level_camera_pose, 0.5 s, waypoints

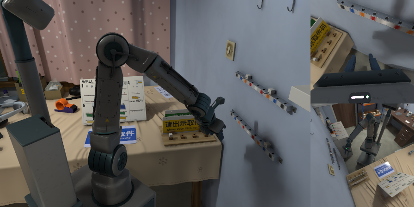R 245 539 800, 44 83 36, 63 1 -78, 39. Base. Camera 763, -1 43 90, 100 3 0
R561635450544583536563501422039 B500500500

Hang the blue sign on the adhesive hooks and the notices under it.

R536651484514583554596501473042
